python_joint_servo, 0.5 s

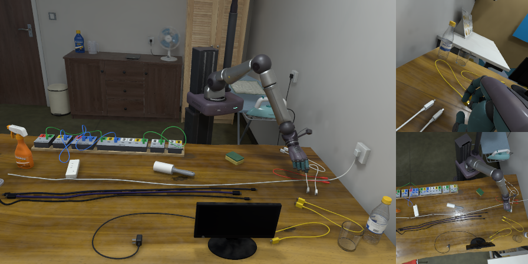R joints -9 61 10 88 55 -30 -21, 696 134 858, 29 16 -94, 88 -45 19, 9, tips 17 30 106, 18 64 107, 6 44 74, -10 40 66, -21 39 59. Torso joints 736. Base. Camera 1484 -1011 1647, -76 48 -43, 51 86 7
arm.servo_j([-0.155, 1.058, 0.178, 1.532, 0.963, -0.522, -0.375])
arm.gripper.move(0.009)
arm.move_thumb(0.017, 0.030, 0.106)
arm.move_index(0.018, 0.064, 0.107)
arm.move_middle(0.006, 0.044, 0.074)
arm.move_ring(-0.010, 0.040, 0.066)
arm.move_little(-0.021, 0.039, 0.059)
torso.move(0.736)
base.move(0.000, 0.000, 0.000)

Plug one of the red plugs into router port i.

arm.servo_j([-0.299, 1.216, 0.269, 1.320, 1.263, -0.586, -0.359])
arm.move_thumb(0.017, 0.030, 0.105)
arm.move_index(0.018, 0.065, 0.107)
